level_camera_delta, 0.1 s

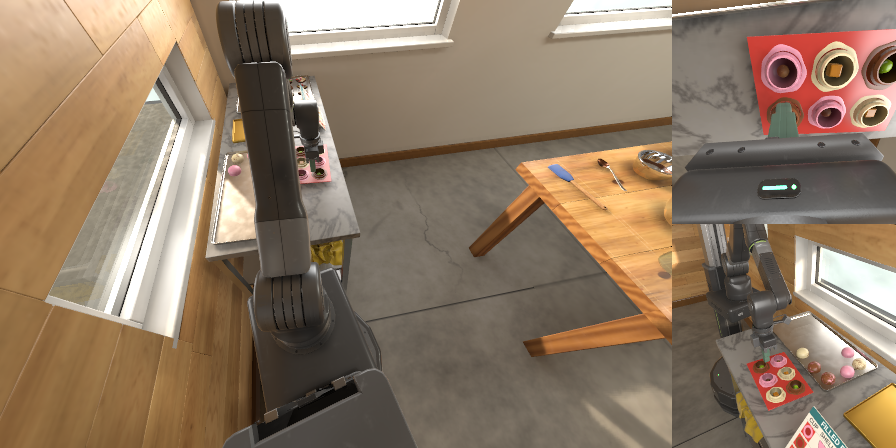R -90 637 701, 0 100 0, -15 0 99, 0. Base. Camera 692, 0 83 56, 100 0 0

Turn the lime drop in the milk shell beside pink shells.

R502500501 B500500500
